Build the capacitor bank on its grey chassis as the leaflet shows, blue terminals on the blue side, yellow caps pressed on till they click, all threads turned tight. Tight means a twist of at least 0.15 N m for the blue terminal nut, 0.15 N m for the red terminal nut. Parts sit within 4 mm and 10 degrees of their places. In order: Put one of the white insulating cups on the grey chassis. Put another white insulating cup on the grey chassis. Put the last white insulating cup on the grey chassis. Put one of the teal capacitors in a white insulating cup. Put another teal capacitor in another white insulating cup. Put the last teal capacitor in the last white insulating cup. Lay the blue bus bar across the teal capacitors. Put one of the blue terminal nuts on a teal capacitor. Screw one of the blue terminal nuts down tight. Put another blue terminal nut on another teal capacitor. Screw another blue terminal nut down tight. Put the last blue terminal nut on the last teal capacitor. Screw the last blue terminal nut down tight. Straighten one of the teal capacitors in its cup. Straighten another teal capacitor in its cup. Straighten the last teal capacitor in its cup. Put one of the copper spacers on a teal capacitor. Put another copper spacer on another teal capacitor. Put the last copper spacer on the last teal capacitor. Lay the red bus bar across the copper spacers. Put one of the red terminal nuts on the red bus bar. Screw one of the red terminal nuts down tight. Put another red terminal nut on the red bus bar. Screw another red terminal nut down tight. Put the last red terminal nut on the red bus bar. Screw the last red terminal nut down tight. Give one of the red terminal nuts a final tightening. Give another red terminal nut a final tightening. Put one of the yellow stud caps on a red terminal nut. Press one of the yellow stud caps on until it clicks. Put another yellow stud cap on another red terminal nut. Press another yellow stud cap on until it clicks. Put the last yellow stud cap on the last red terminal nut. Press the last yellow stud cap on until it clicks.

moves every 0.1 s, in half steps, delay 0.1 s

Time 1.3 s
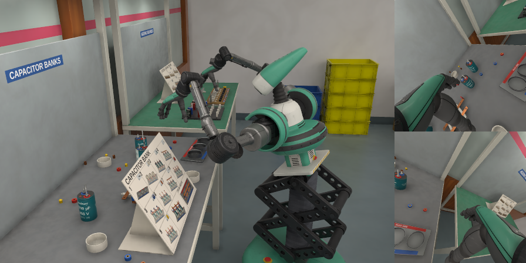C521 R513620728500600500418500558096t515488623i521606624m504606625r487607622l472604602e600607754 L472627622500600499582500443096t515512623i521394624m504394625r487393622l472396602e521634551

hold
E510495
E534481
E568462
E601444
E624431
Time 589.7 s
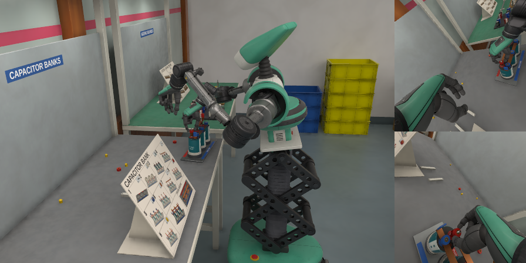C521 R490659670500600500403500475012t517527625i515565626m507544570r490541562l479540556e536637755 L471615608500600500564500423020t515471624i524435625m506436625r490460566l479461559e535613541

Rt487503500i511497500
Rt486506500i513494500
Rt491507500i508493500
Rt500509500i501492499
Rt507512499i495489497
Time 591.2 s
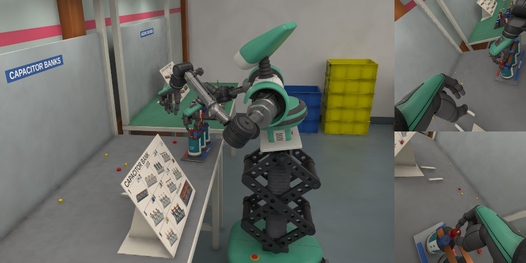C521 R490659670500600500403500475007t512531625i519561626m507544570r490541562l479540556e536637755 L471615608500600500564500423020t515471624i524435625m506436625r490460566l479461559e535613541

Rt503499499i499502500
Rt502496499i499505500
Rt501496500
Rt495497500i503503500
Rt489501500i509499500
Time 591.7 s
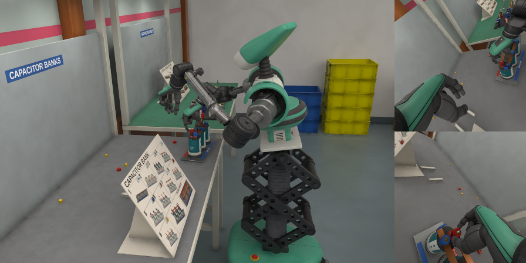C521 R490659670500600500403500475012t517527624i515565626m507544570r490541562l479540556e536637755 L471615608500600500564500423020t515471624i524435625m506436625r490460566l479461559e535613541

Rt486505500i513495500
Rt488507500i511493500
Rt496508500i504492499
Rt505511499i497490498
Rt510513498i493488496
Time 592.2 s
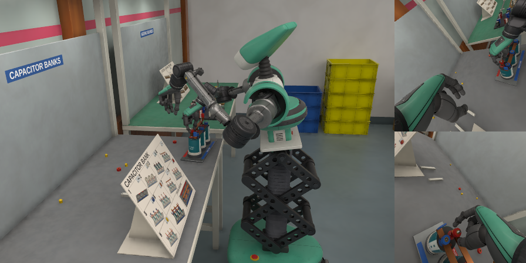C521 R490659670500600500403500475004t501533625i530559626m507544570r490541562l479540556e536637755 L471615608500600500564500423020t515471624i524435625m506436625r490460566l479461559e535613541

Rt511508499i494491497
Ri495492497
Rt511507499
Rt511509498i496491497
Rt511510497i495491496
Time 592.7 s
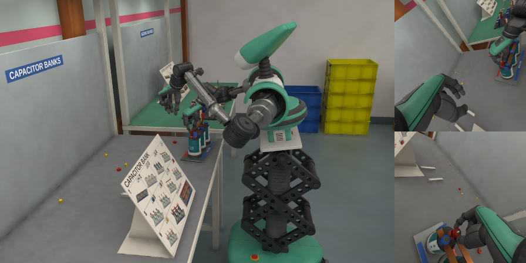C521 R490659670500600500403500475002t505534625i525558626m507544570r490541562l479540556e536637755 L471615608500600500564500423020t515471624i524435625m506436625r490460566l479461559e535613541

Rt511511497i494490496
Rt511512496i494489496
Rt510513496
hold
Rt503500499i498501499
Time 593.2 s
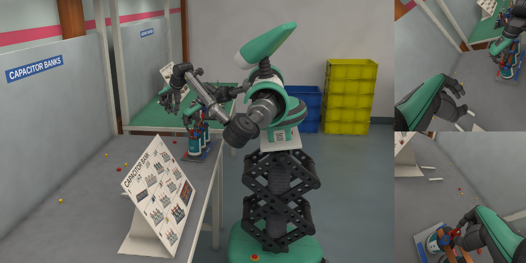C521 R490659670500600500403500475007t514531625i517561626m507544570r490541562l479540556e536637755 L471615608500600500564500423020t515471624i524435625m506436625r490460566l479461559e535613541

Rt502497499i499503499
Rt502496500i499505500
Rt498497500i501503500
Rt491499500i507501500
Rt486503500i512497500
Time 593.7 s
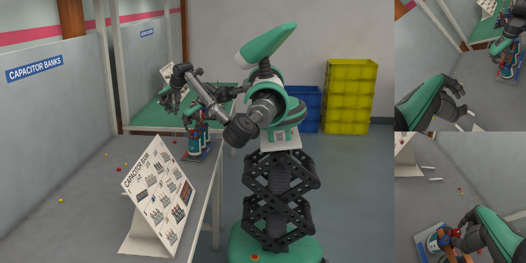C521 R490659670500600500403500475013t517527625i515566626m507544570r490541562l479540556e536637755 L471615608500600500564500423020t515471624i524435625m506436625r490460566l479461559e535613541

Rt486507500i513494500
Rt493508500i507493500
Rt502510499i500491498
Rt509512499i494488497
Rt510512498i494488496
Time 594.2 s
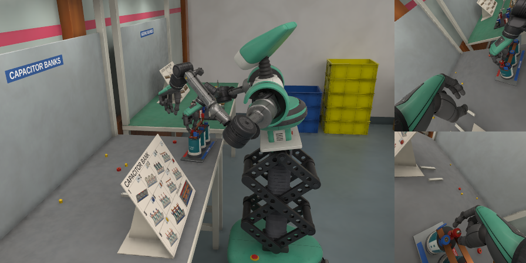C521 R490659670500600500403500475000t502536625i528557625m507544570r490541562l479540556e536637755 L471615608500600500564500423020t515471624i524435625m506436625r490460566l479461559e535613541

Rt511507499i495492497
Ri495492497
Rt512507498i495492497
Ri495491496
Rt511510497i494491496
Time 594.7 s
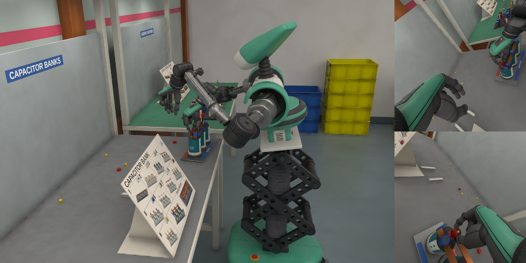C521 R490659670500600500403500475002t506534625i525558626m507544570r490541562l479540556e536637755 L471615608500600500564500423020t515471624i524435625m506436625r490460566l479461559e535613541

Rt511511496
Rt511512496i496489496
Ri498488496
Rt507514496
Rt502499499i498502500
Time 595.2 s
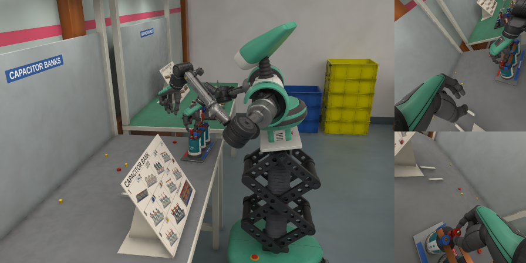C521 R490659670500600500403500475007t515530625i517561626m507544570r490541562l479540556e536637755 L471615608500600500564500423020t515471624i524435625m506436625r490460566l479461559e535613541

Rt501496499i498505500
Rt500496500i500505500
Rt494498500i505502500
Rt488502500i511498500
Rt486506500i513494500
